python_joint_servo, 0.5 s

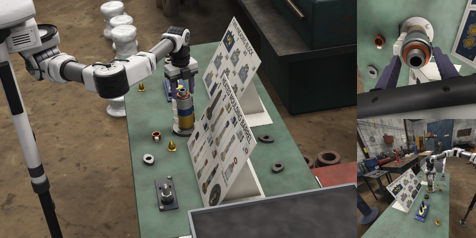R joints 71 96 -91 113 -83 86 -54, 680 -102 160, -1 3 -100, 99 10 0, 58. Torso joints 681. Base. Camera 128 -1751 1166, 25 80 -54, 93 -36 -10
arm.servo_j([1.231, 1.678, -1.586, 1.973, -1.448, 1.500, -0.938])
arm.gripper.move(0.058)
torso.move(0.681)
base.move(0.000, 0.000, 0.000)

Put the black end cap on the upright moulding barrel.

arm.servo_j([1.173, 1.739, -1.508, 1.949, -1.363, 1.550, -0.885])
